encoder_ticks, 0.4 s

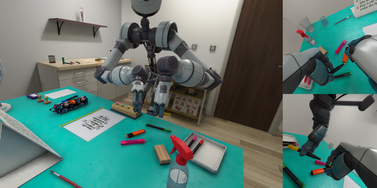R joints 68 5 -74 102 -5 -72 61, 634 318 119, 33 20 -92, 84 38 39, 9, tips 22 43 153, 33 72 154, 9 72 154. L joints 38 53 -10 115 45 -99 49, 592 426 122, -32 -13 -94, -85 -41 34, 8, tips 22 -43 154, 34 -71 155, 9 -72 154. Torso joints 467. Base. Camera 1219 706 466, -79 -50 -34, -55 83 6
2823,2102,1201,3210,1993,1231,2743,9,22,43,153,33,72,154,9,72,154,2475,2656,1933,3355,2555,921,2603,8,22,-43,154,34,-71,155,9,-72,154,467,0,0,2048

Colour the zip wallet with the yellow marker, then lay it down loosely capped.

2822,2095,1200,3206,1989,1228,2744,0,23,57,148,32,65,152,9,66,151,2530,2655,1863,3351,2510,868,2585,0,23,-59,149,33,-61,152,8,-65,151,467,0,0,2048
